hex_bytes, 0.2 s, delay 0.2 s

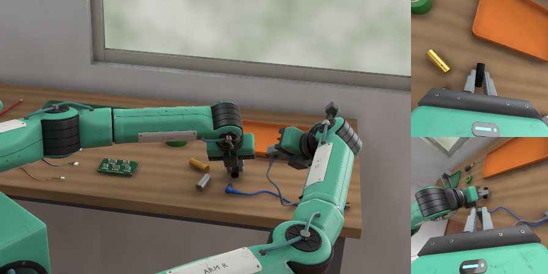R 180 772 1332, -50 54 68, 83 53 19, 13. L 99 891 1463, 16 86 49, 99 -13 -10, 19. Camera 1736, 1 48 87, 100 -3 0

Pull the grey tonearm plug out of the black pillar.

800800800800800800FFF8017FF80A8087FC7FFB1D
